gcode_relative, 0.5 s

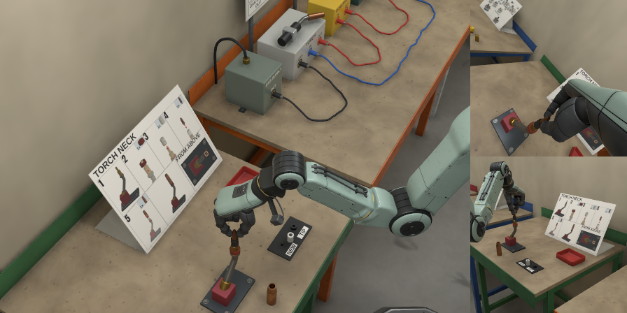R 554 296 233, 0 -1 -100, 94 34 0, 0, tips 19 43 148, 22 68 150, 8 52 78, -13 50 69. Camera 100 1042 1434, 35 -59 -73, -87 -50 -2

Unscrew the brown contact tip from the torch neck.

G91 G1 X-0.5 Y0.8 Z0.0 A-0.4 B-0.2 C42.6 S0.2
M100 (index) 0.9 -1.3 -1.0
M100 (middle) 0.1 2.4 -2.0
M100 (ring) 0.0 1.9 -0.7
